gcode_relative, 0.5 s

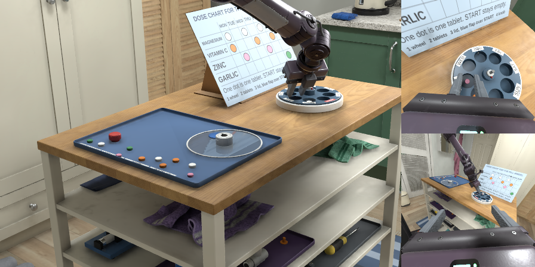R 356 -198 184, 9 97 -23, 96 -2 28, 110. L 497 251 51, 58 21 -79, 33 -94 0, 26. Base. Camera -1182 374 564, 93 9 -36, 8 -100 -4

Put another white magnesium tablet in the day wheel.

T1 G91 G1 X0.3 Y-0.1 Z-0.1
T2 G91 G1 X-19.6 Y12.4 Z16.7 A-0.7 B0.9 C2.9 S26.0
